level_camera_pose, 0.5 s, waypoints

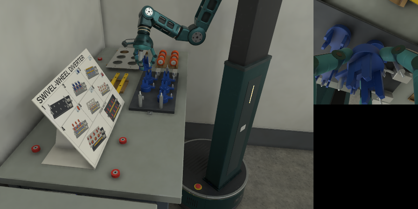R -62 505 1138, 0 100 1, 23 -1 97, 43, tips 0 -29 152, 26 15 151, -26 15 152. Base. Camera 632, 0 55 84, 100 -1 0
R484626535500600501523499597043t500500500i500500500m500500500 B500500500

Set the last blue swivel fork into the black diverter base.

R484629504500600500476500597029t500519493i474489488m525484487
